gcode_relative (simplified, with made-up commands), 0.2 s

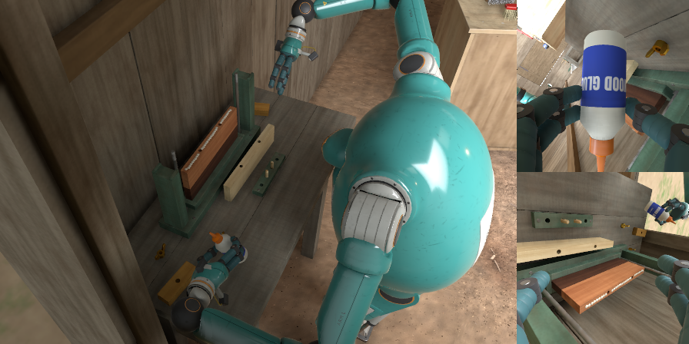R 414 -216 264, 0 73 -68, -14 68 72, 110, tips 0 -64 145, 12 63 147, -12 63 147. L 342 275 139, 13 -94 -31, 82 28 -50, 38, tips 0 29 146, 12 -27 146, -12 -27 146. Base. Camera -11 824 1162, 28 -60 -75, -91 -42 0

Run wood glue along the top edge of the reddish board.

T1 G91 G1 X0.0 Y0.0 Z0.0 A0.0 B0.0 C0.0 S110.1
T2 G91 G1 X-9.9 Y15.5 Z-8.3 A3.9 B-6.9 C-1.9 S23.6
